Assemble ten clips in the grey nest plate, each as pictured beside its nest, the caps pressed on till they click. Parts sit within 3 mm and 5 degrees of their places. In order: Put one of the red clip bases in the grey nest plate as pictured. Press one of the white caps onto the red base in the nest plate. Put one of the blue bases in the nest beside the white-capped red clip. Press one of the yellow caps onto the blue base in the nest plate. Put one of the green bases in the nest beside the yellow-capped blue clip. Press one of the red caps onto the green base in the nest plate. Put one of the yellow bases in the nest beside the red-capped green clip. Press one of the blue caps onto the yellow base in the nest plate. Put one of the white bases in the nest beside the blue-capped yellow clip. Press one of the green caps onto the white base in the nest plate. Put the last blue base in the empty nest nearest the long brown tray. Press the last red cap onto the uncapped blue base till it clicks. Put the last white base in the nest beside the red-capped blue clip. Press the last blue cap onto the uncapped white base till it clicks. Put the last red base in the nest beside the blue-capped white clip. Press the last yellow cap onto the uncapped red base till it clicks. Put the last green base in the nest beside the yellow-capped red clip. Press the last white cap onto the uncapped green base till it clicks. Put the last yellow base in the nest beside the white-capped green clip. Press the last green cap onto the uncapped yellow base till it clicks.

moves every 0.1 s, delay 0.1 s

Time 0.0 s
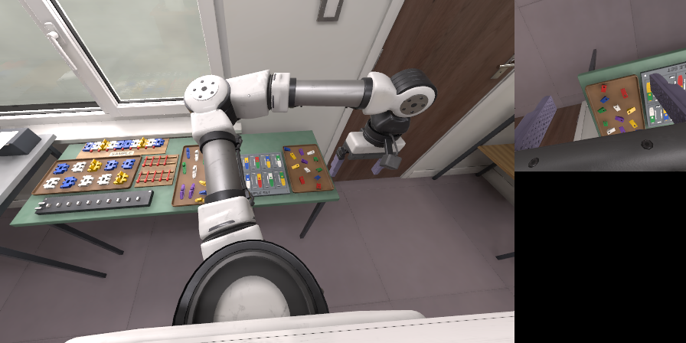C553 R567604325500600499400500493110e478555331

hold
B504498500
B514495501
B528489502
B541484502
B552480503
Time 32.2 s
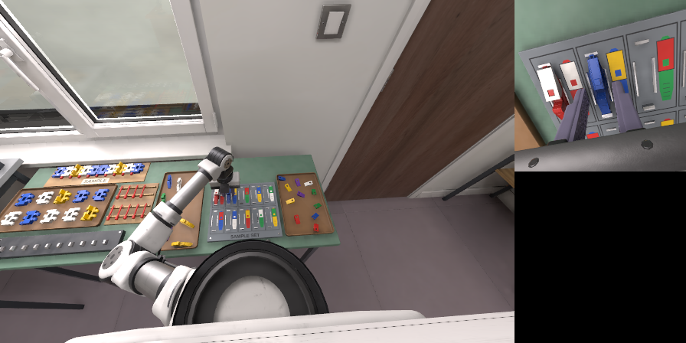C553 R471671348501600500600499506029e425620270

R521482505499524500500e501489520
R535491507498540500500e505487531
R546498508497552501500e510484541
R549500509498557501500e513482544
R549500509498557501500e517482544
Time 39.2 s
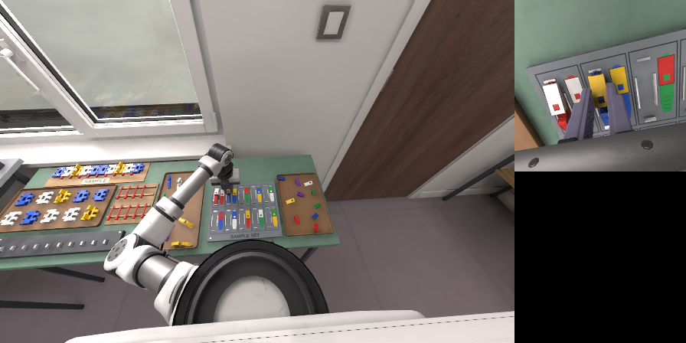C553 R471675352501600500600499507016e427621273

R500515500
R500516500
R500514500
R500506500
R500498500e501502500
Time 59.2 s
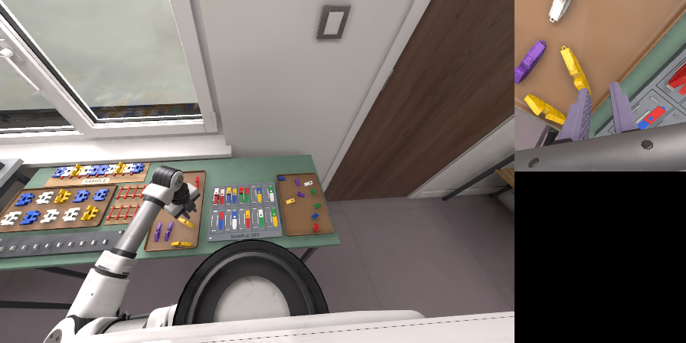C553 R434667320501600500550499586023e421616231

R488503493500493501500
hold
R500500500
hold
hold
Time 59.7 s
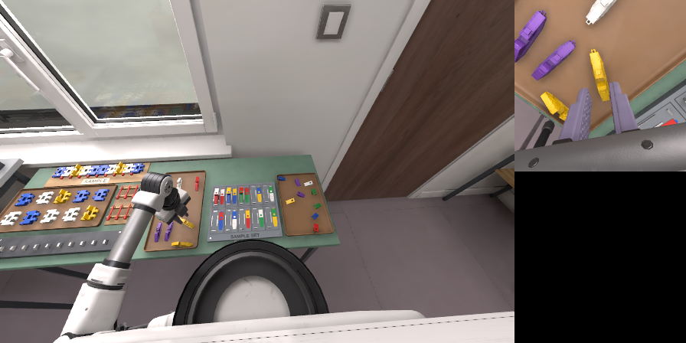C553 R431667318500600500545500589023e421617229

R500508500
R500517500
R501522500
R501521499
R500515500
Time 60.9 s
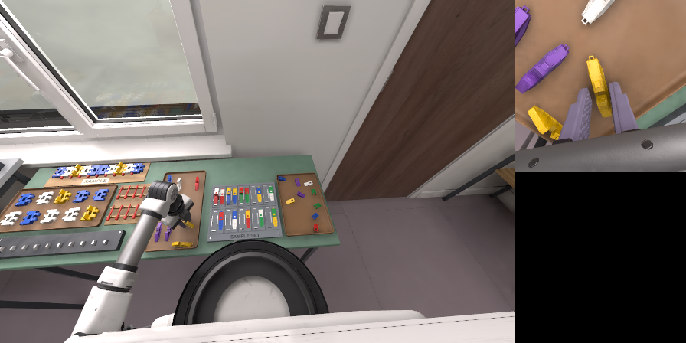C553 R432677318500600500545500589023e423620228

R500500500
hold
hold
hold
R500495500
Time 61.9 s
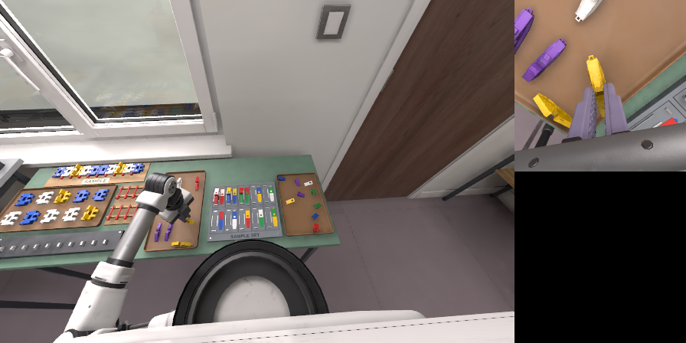C553 R436667320501600500551499586011e421617232

R554497526500524500500e496500542
R558500528500526500500e498501548
R558500527500526500500e501500551
R558500527500526500500e504500553
R558500527500526500500e508500555
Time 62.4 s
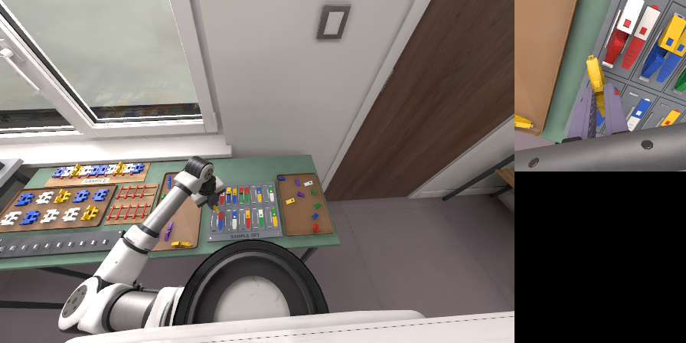C553 R464666334500600500583500556011e420617256

R558500527500525500500e512500556
R558500527501525500500e516499557
R558501527501526500500e520497557
R549503524501522499500e520497547
R535506517500516499500e517500532
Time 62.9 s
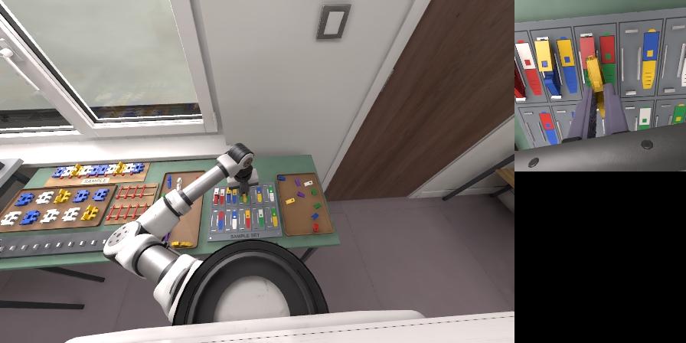C553 R492667347499600500599501515011e428616284

R519507509500509499500
R508505503
hold
hold
hold
hold
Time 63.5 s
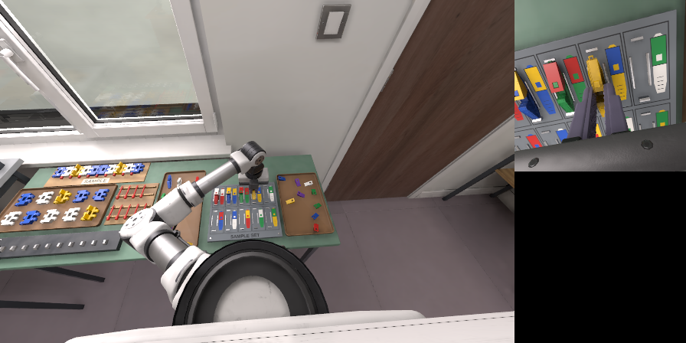C553 R498669349500600500600500507011e431616288

R500506500
R500512500500500499500
R500515500
R499514500
R500511500
R500507500
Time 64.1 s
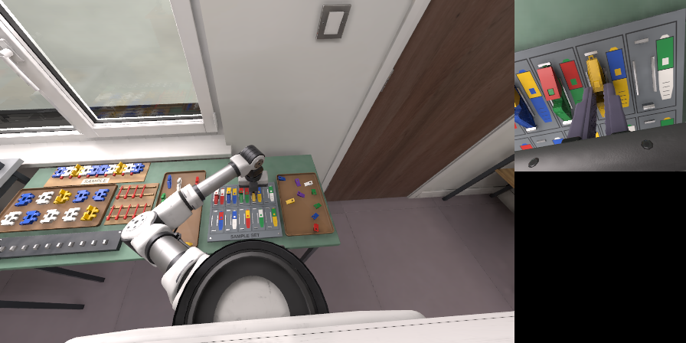C553 R497675349501600500600499507011e432618287

hold
hold
R500503500500500500518
hold
hold
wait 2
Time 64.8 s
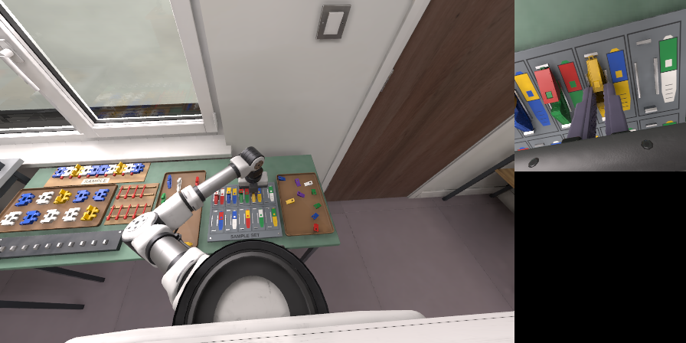C553 R498675349501600500600499507022e432619287

hold
hold
hold
R500495500
R500486500
R504478498500502500500
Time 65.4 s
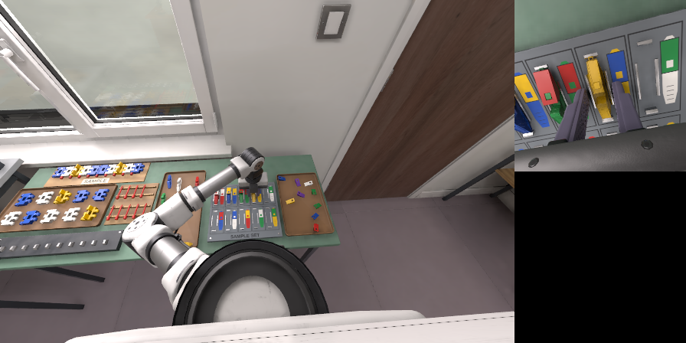C553 R497674349501600500600499507029e431618287

R512476496499504500500
R524482491499510500500
R539491485498517500500
R550498480497521501500e522502528
R554500478497523501500e527503531
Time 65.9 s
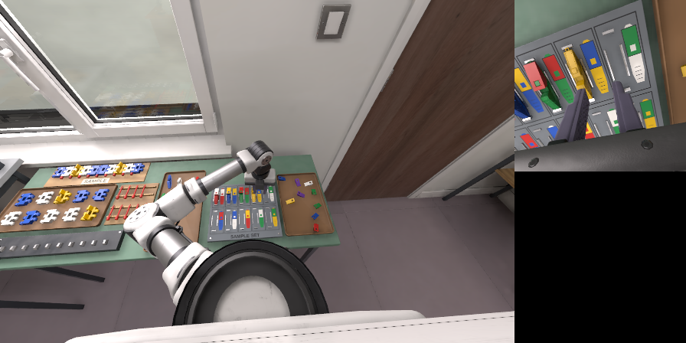C553 R509666345501600498599499490029e436615297

R555500478498523501500e530500533
R554500478498523501500e530485539
R554500478498523501500e535483540
R553500479498523501500
R554500478497523501500
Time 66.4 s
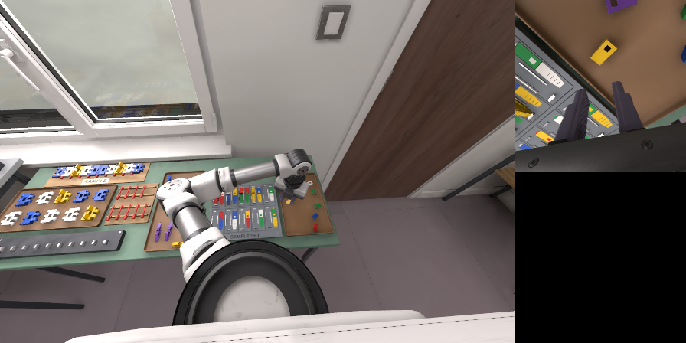C553 R536666333497600495587500451029e453611315

R554500478498523501500
R547502481498520501500
R533504487499514501500
R518504493499507500500
R507503497500503500500
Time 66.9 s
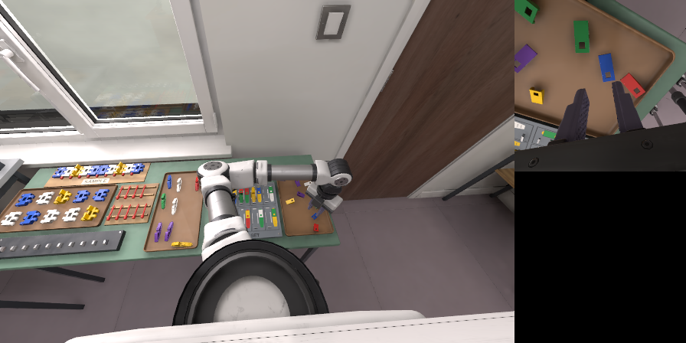C553 R558667325492599493567500426029e473610326

hold
hold
hold
hold
R500509500
R499518499e499511495
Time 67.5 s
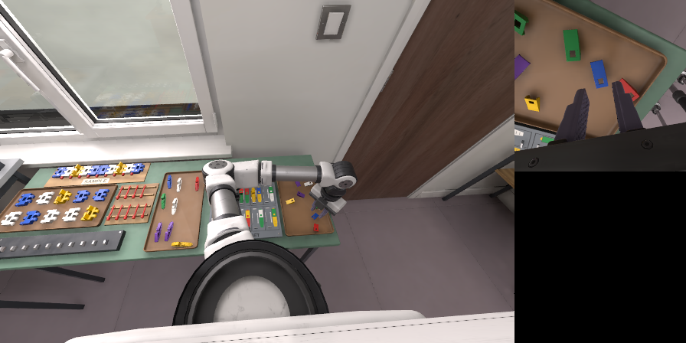C553 R559669324492599493566500425029e474611326

R499523499
R499522500
R500516500
R500509500
hold
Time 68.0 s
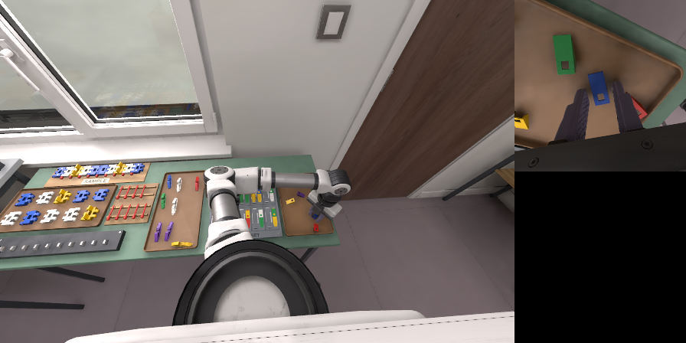C553 R559678324492599493566500425029e474615323

hold
R500500500
hold
hold
R500500500500500500471
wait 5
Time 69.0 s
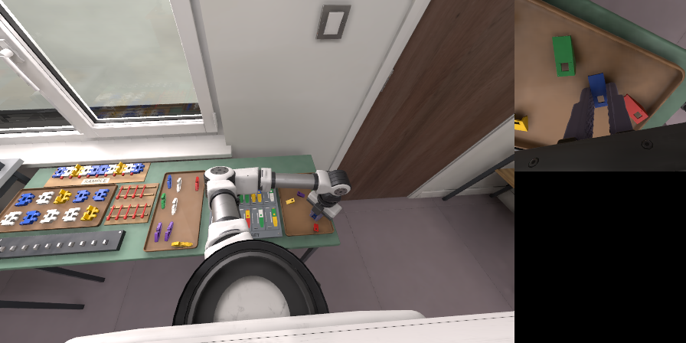C553 R559678324492599493566500425016e474615323

R500495500
R500485500
R496477502501498500500
R490474505501495500500
R476478511500490499500
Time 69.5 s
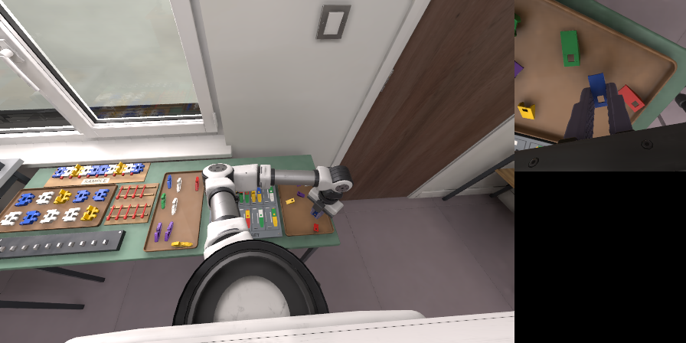C553 R557670325493600494568501427016e471611324

R461485519501484499500e460497484
R449493524501479498500
R446498526502477499500
R445500526502477499500
R446500526502477499500
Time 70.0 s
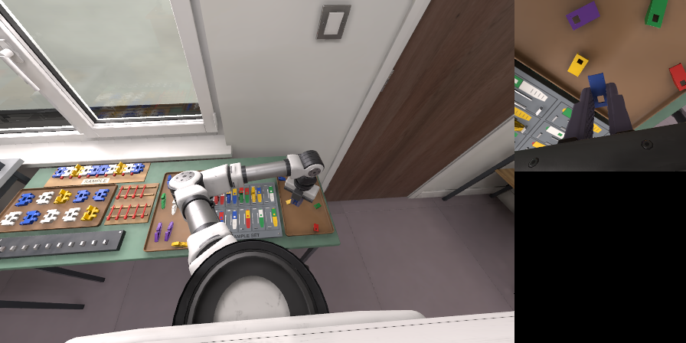C553 R534666336497600495589500454016e449610313

R446500526502477499500e464501468
R446500527503477500500
R446502526503477500500
R446504526503477500500
R453506522502480500500
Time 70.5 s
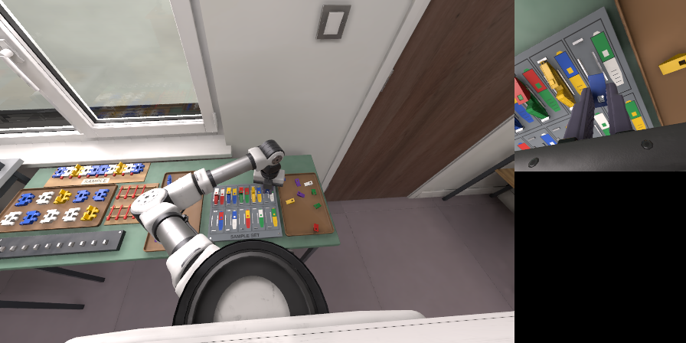C553 R506667349500600499600500494016e434610297

R467509516502486500500
R482508509501493500500
hold
R499501501500499501500
hold
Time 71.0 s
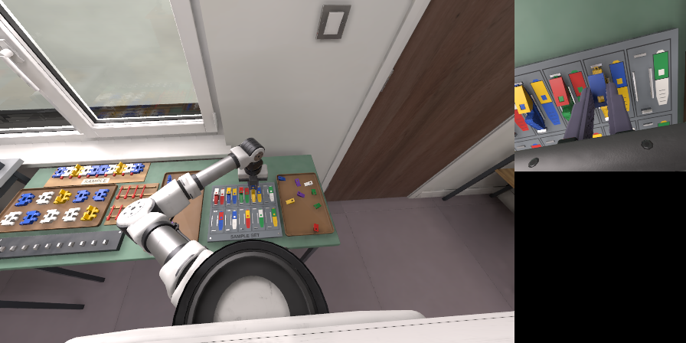C553 R497670354500600500600500507016e431610293

R500500500500500500500
hold
hold
R501505499
R501510499500501499500
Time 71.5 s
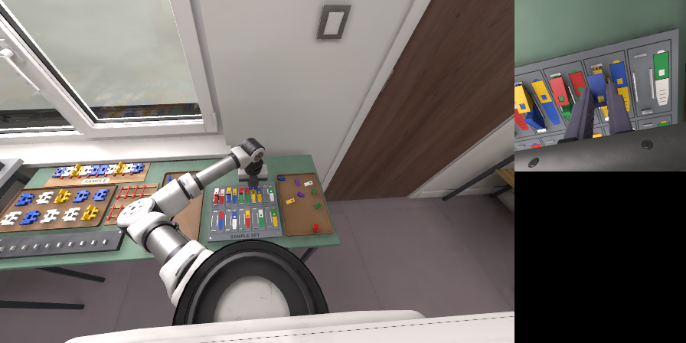C553 R497670354500600500600500507016e431611293

R500511499e501509495
R499509500
hold
hold
hold
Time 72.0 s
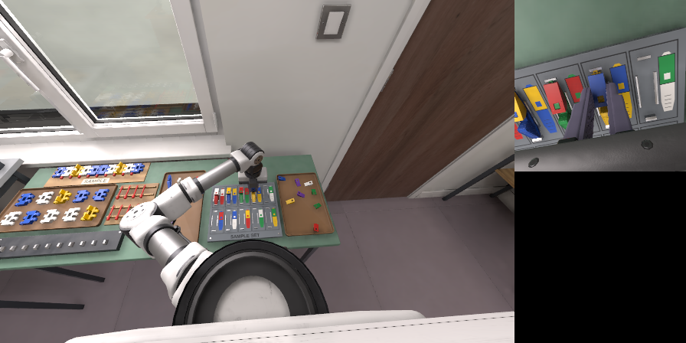C553 R497674354501600500600499507016e431613292

R500506500
R500511500501499500500
R500513500
R500514500
R500515500499500500500
R500514500
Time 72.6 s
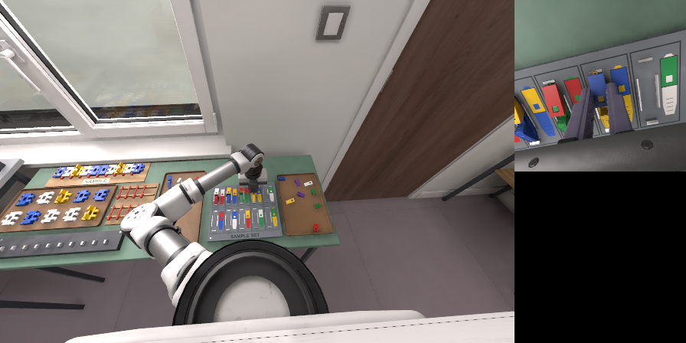C553 R497676355501600501600499507016e432614292

R500506500
R500497500
R501495500
hold
hold
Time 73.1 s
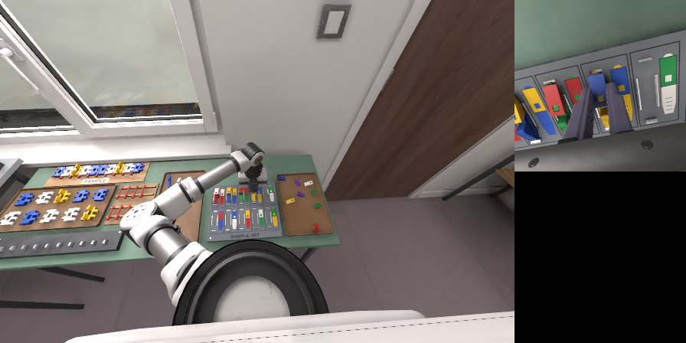C553 R497674354501600500600499507016e431613292

hold
hold
R499503500
R499506500
R500506500
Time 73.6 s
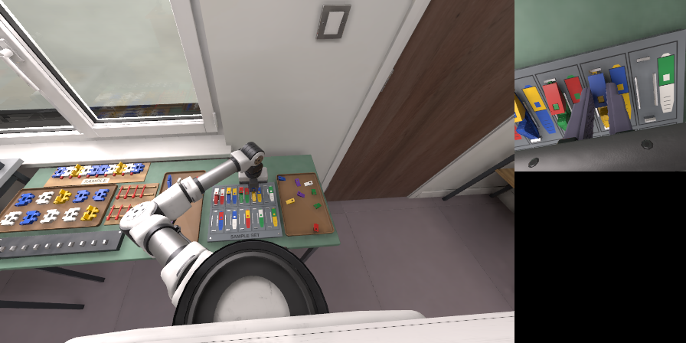C553 R497675354501600500600499507016e431613292

hold
R500502500
hold
hold
R500502500500500500510
R500502500500500500507
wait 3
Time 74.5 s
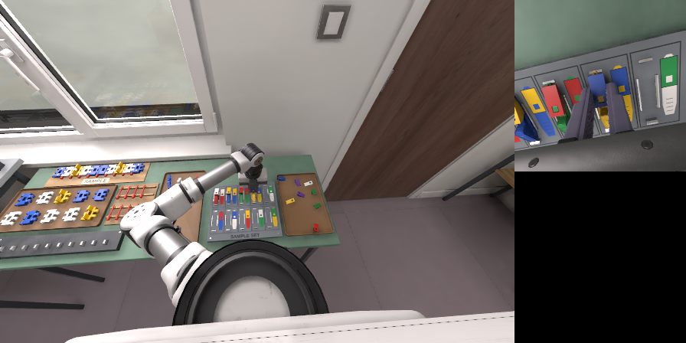C553 R497676354501600500600499507023e432613292

hold
R500494500
R500485500
R496478500
R488477501
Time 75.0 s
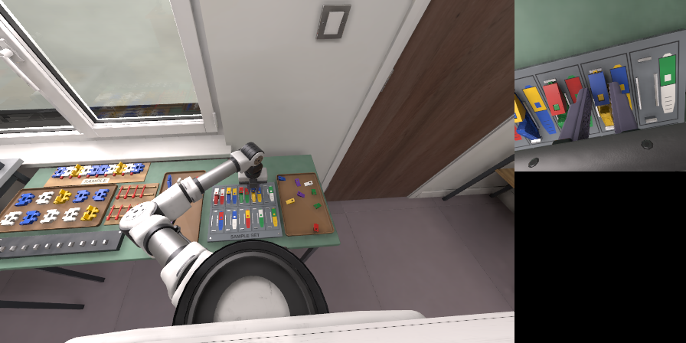C553 R497672354501600500600499507023e431611292

R472482504500499500500
R454491506e484492479
R441498508500499500500e482493473
R436500508e484494473
R436500507500499500500
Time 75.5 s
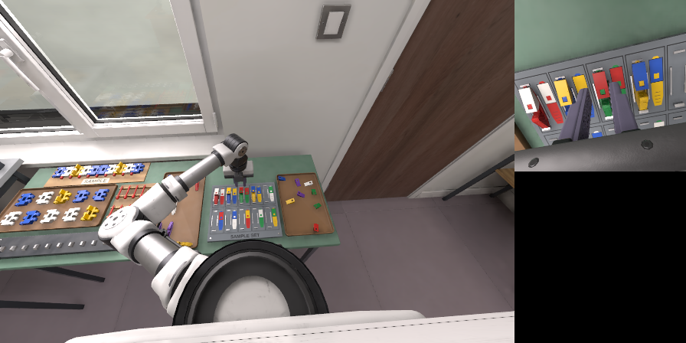C553 R477666356501600501600499508023e423607282

R437500507499499501500
R437500508500498501500
R437499508
R436499508500499500500
R436499508500499501500
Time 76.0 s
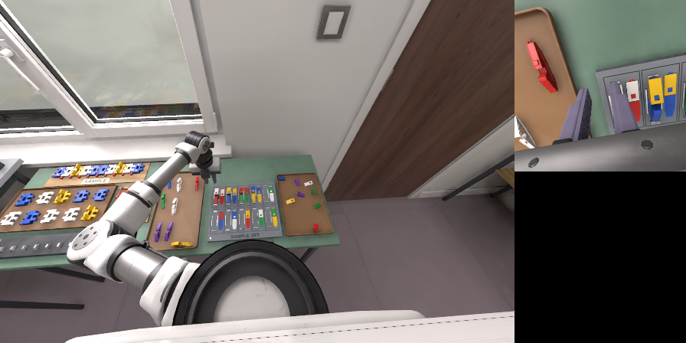C553 R445666360501600500599499510023e418602274

R437500507e497494498
R437500507500499501500e499496501
R446500507
R462502505
R480503503
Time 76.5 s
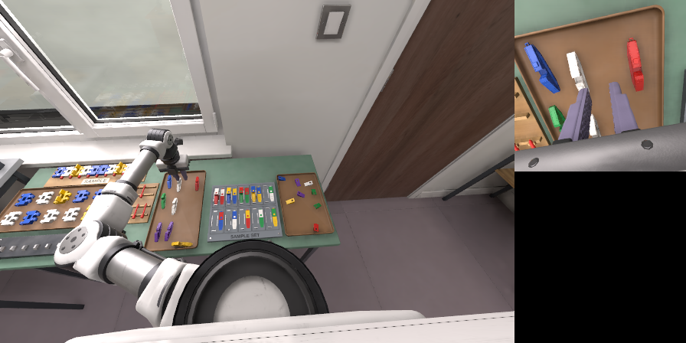C553 R415667363501600500599500512023e418599274

R492502501
R498500501500499500500
hold
R501500500
R501502500
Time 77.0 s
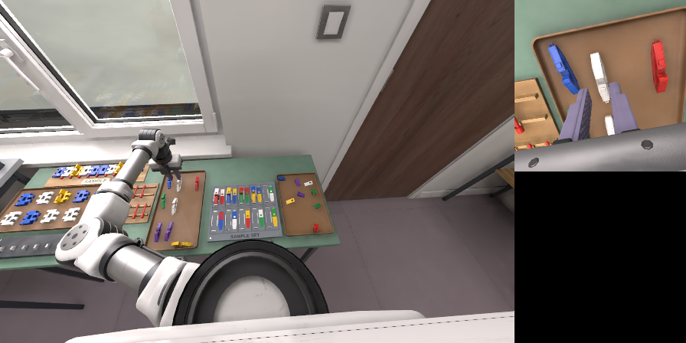C553 R412667364501600500599499513023e418599275

R501509500
R501517500
R500523500
R500522500
R500516500
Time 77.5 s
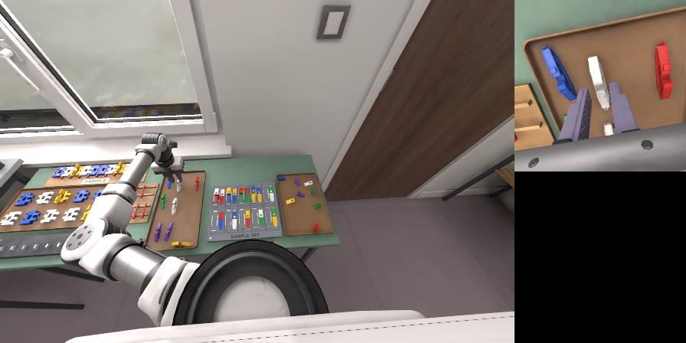C553 R412674364501600500599499513023e419602276

R500508500
R499503500
hold
hold
hold
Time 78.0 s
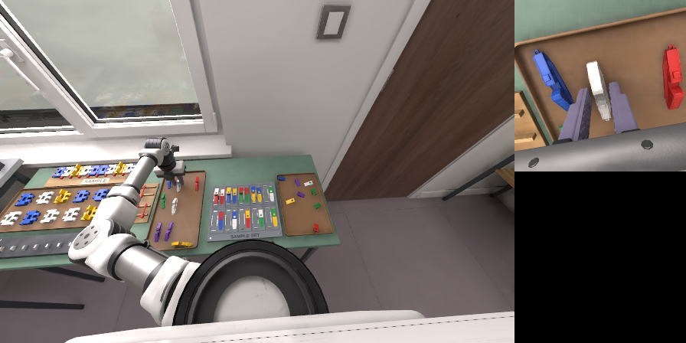C553 R412678364500600500599500513023e419603276

R500500500500499501477
hold
R500500500500500500500
hold
hold
hold
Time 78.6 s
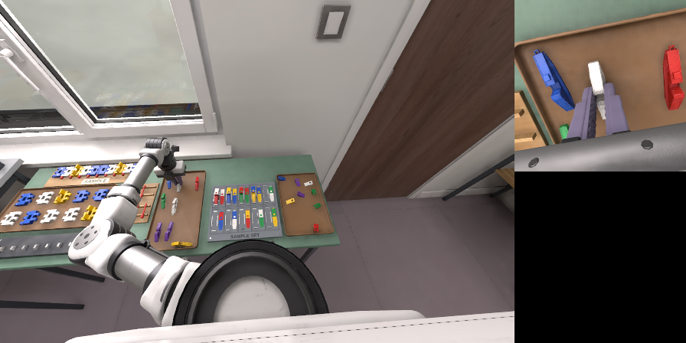C553 R412678364500600500599500513011e419603276

R500495500
R500485500
R504477499500504500500
R511473498500510500500
R525479497500523500500
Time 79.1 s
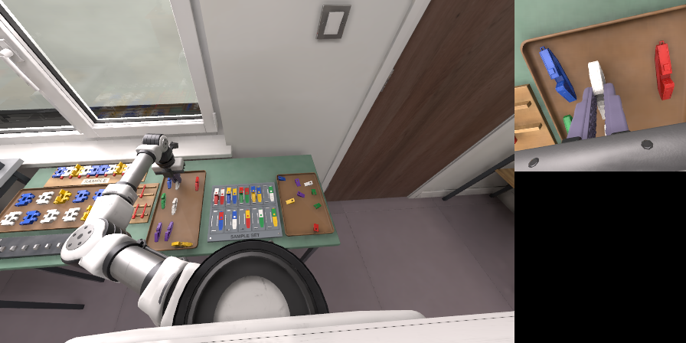C553 R414670364500600500600500507011e418600274

R541487495499538500500
R553496492499548500500
R556499492499552500500e500500500
R556501492499552499500
R557501492499552499500
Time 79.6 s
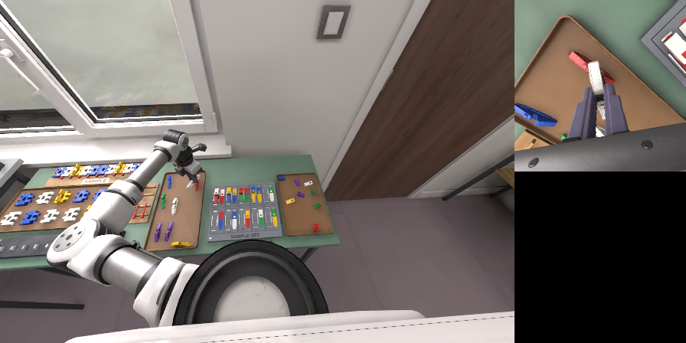C553 R438666360500600500575500434011e417598274

R557500492499552500500
R557500492499553500500
R557501492499553500500
R556501492499552499500e508496521
R557500492499552499500e510498523
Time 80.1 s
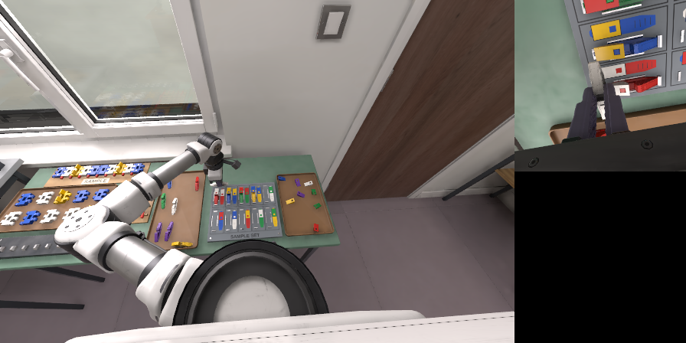C553 R467666356500600500493500400011e419594282

R557500492499552500500e512497526
R557500493500552500500e514494529
R556500493500552500500e517495531
R556500492499553500500
R557501492499553500500
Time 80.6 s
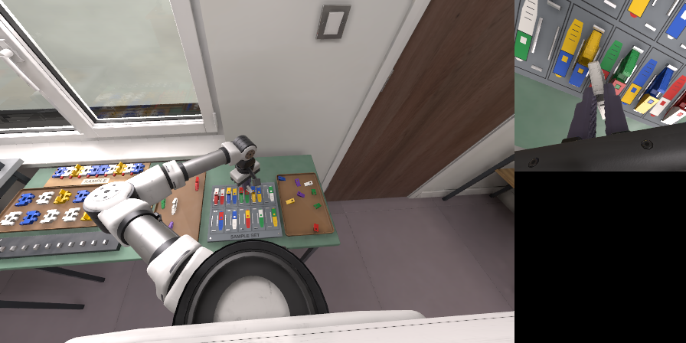C553 R496666352500600500416500446011e427591297

R549503493500545500500
R534507495500532500500
R519508497500518500500
hold
hold
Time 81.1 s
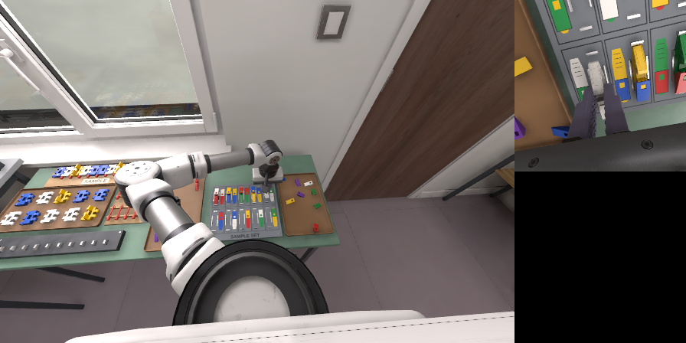C553 R511669350500600500400500493011e435590307

R499500500500500500500
hold
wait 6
R499506500499500499500
R499512499498500499500e500512497
R499516499e501512498
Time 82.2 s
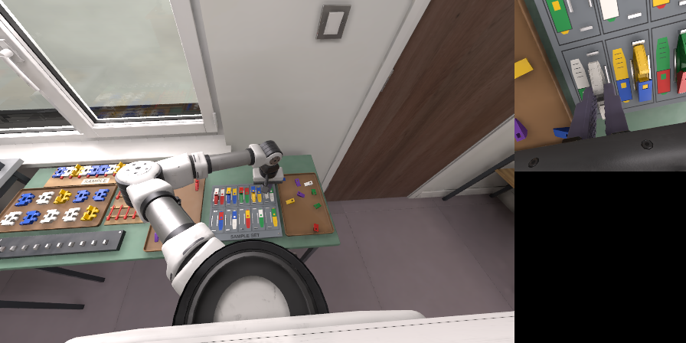C553 R511670350500600499400500493011e435592306

R500515500
R500511500500500500500
R500507500
hold
hold
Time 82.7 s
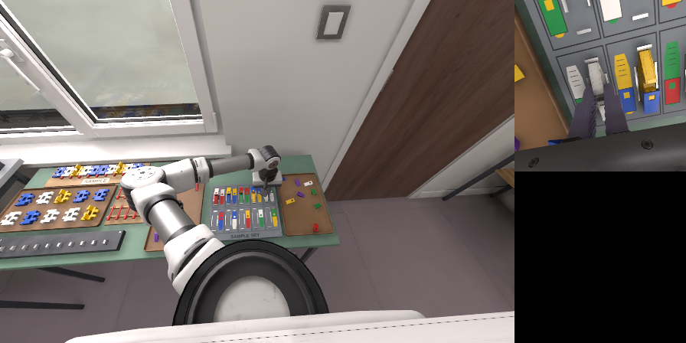C553 R511675350501600499400501493011e435594306

R500501500
R500498500
R500501500
R500504500
R500505500
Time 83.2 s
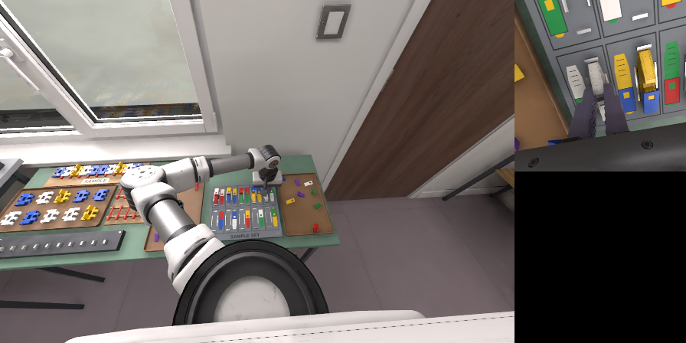C553 R511675350501600498400501493011e435594307

hold
hold
R500496500
R500488500
R500487500
hold
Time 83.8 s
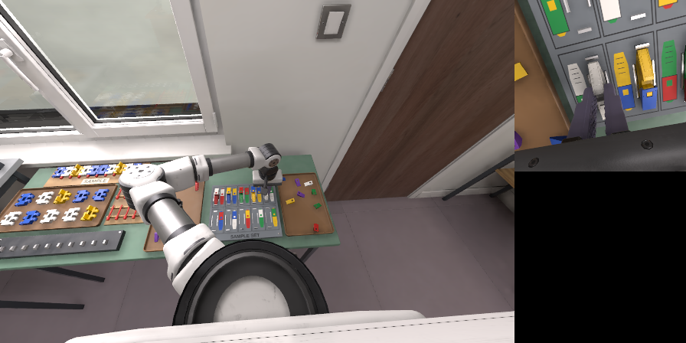C553 R511672350501600498400501493010e435592307

hold
hold
R500507500498500500500
R500513500497500500500
R500514500
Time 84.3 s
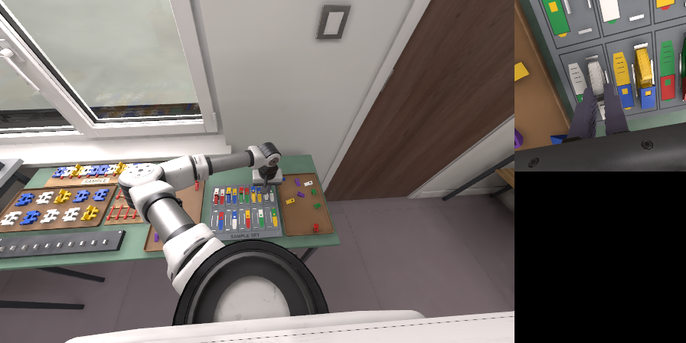C553 R511674350501600496400500493010e436593307

R500508500
R500505500
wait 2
R499501500
R499499500
R500501500
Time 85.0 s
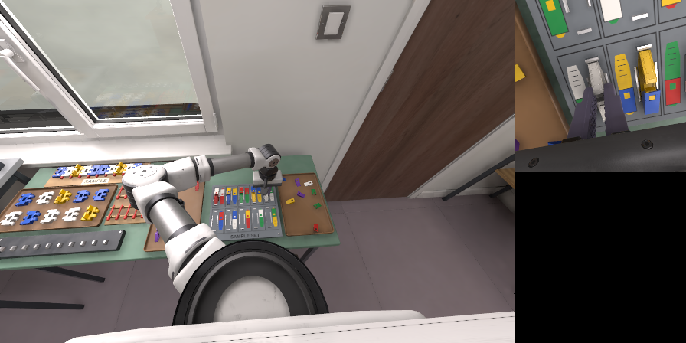C553 R511675350501600496400501493010e436594307

R500504500
R500505500
hold
hold
R500496500e498501498
R500488500
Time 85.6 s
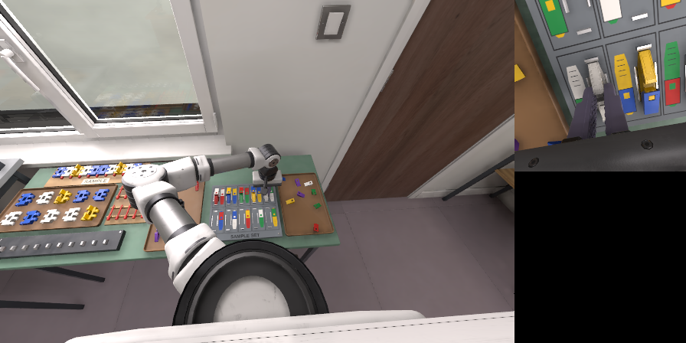C553 R511675350501600496400501493010e436594307

R500488500
R500493500
hold
hold
hold
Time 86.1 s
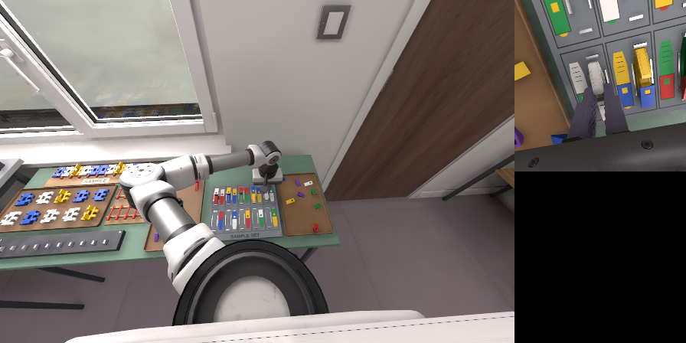C553 R511672350501600496400500493010e435593307

R500507500501500500500
R500513500502500500500
R500513500
R500507500
R500504500
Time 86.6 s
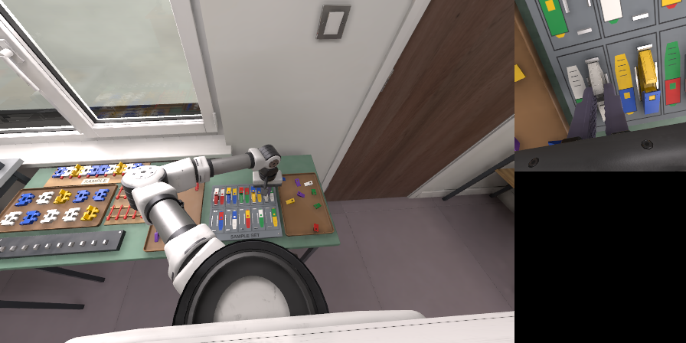C553 R511675350501600497400501493011e436594307

R500504500501500500500
hold
hold
R499504500501500500514
hold
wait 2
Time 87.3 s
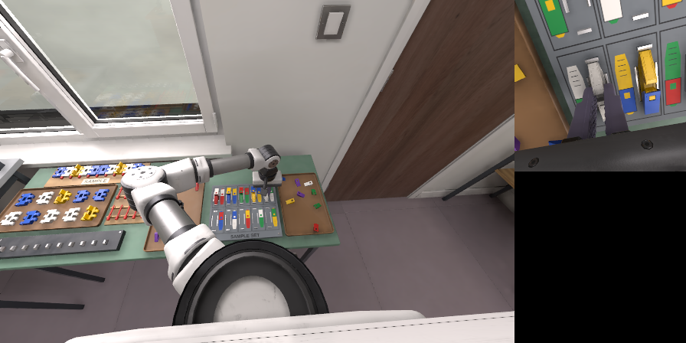C553 R511675350501600497400501493010e435594307

hold
hold
R500498500
R500490500
R502481500
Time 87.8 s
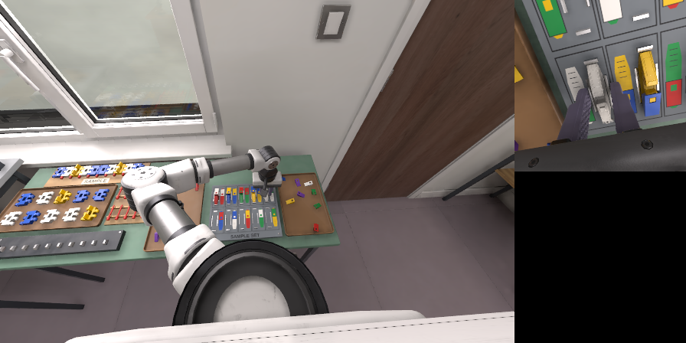C553 R511675349501600498400501493025e435594306

R508476501
R518478501499501500500
R533487501498502500500e522501521
R548495501498504500500
R556500501498504500500
